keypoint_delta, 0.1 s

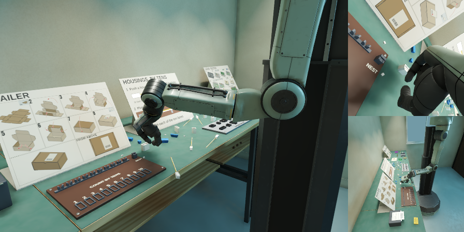R -84 329 809, 31 91 28, -68 0 74, 2, tips 22 41 129, 24 72 130, 8 52 88, -14 48 80. Base. Camera 1157, 0 26 96, 100 2 0

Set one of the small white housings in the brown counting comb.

R510494510467516460464516469t500500500i500500500m500500501r500500500
